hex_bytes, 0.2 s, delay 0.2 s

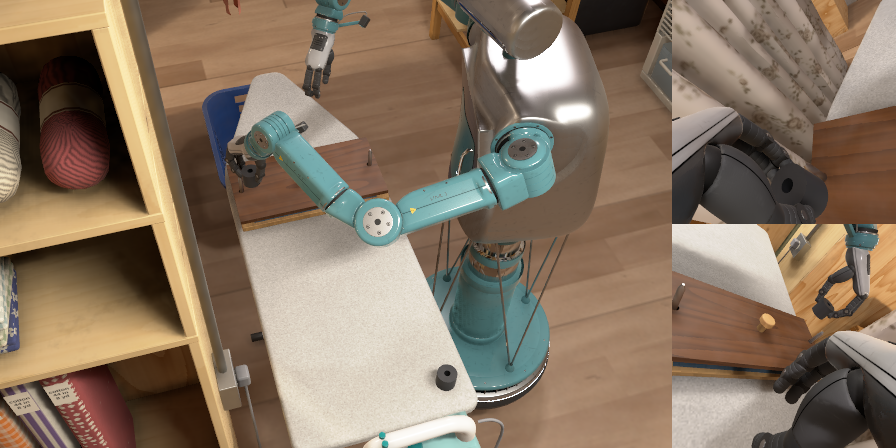R -46 1201 1448, -1 100 0, -43 -1 -90, 42, tips 15 19 124, 21 75 126, 4 75 125. L -204 1216 1163, 1 100 0, 80 -1 -60, 29, tips 16 -22 124, 21 -67 125, 4 -65 125. Base. Camera 2224, 0 77 64, 100 1 0

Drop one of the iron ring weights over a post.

7D776E8008147F97E58FF80080080080080080080080080081979782C8037F27DFD9E800800800800800800800800800800800800
